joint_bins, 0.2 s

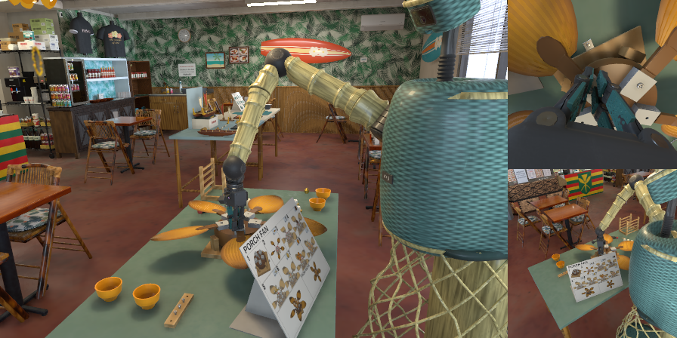R joints 128 38 17 116 -75 -38 24, 636 -321 893, 0 1 -100, 46 -89 -1, 9. Torso joints 723. Base. Camera 752 984 1491, -14 -95 -27, -99 15 -2

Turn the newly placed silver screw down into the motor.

131 120 118 127 138 138 203 0 129 128 128 128
